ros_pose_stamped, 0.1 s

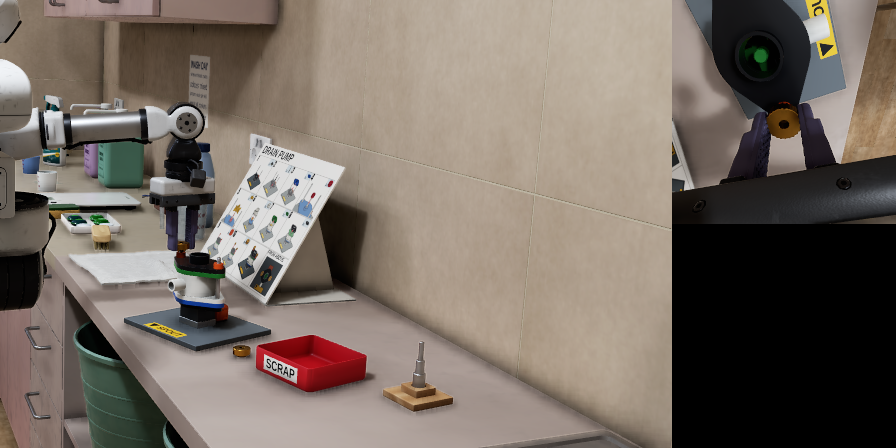R 621 266 1063, 1 0 -100, -99 -15 -1, 26. Base. Camera -60 -1390 1434, 51 84 -18, 86 -51 6
pose: {position: {x: 0.6206, y: 0.2658, z: 1.0634}, orientation: {x: -0.759, y: 0.651, z: -0.001, w: 0.003}}
gripper: {position: 0.0258}
base: {forward: 0.0000, left: 0.0000, turn_left: 0.000}

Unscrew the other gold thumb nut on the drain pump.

pose: {position: {x: 0.6212, y: 0.2651, z: 1.0634}, orientation: {x: -0.894, y: 0.448, z: -0.004, w: 0.003}}
gripper: {position: 0.0005}
